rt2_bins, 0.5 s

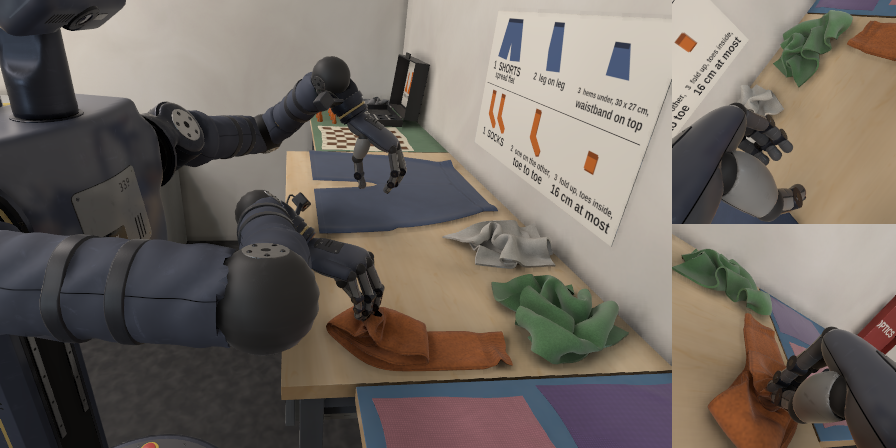R 464 93 197, 41 -5 -91, 90 -12 41, 0, tips 14 43 124, 23 50 126, 6 51 126, -13 47 121, -27 49 109. L 440 348 304, 0 0 -100, -100 10 0, 35, tips 15 -22 124, 21 -72 125, 4 -72 125, -12 -72 122, -28 -74 110. Base. Camera 511 -482 624, -16 88 -45, 98 19 4

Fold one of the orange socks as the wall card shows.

0 117 128 114 127 128 127 255 128 128 128 128 128 128 128 128 128 128 128 128 128 128 128 128 128 128 128 128 128 160 128 128 128 128 128 128 128 128 128 128 128 128 128 128 128 128 128 128
